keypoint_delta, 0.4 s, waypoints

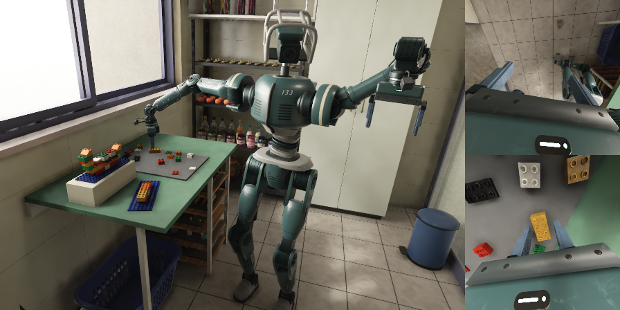R -448 624 1671, 0 100 1, -23 -1 97, 44. L 461 229 827, 0 100 0, -83 0 56, 110. Base. Camera 679, 1 37 93, 100 -4 0

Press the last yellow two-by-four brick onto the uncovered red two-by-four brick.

R504520496501500501500500500 L500500500
